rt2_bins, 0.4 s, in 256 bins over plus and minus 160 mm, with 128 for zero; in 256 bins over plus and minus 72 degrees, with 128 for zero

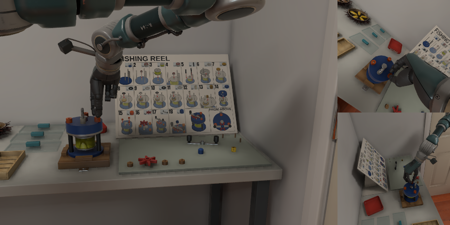R 489 -250 140, -4 9 -100, 99 16 -2, 10, tips 14 38 124, 21 57 125, 5 68 129, -10 40 66, -21 39 59. Base. Camera -369 -321 361, 96 -14 -26, -14 -99 1

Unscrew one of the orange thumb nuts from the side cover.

0 129 128 129 122 133 54 244 128 128 128 128 128 128 127 119 124 128 128 128 128 128 128 128 128 128
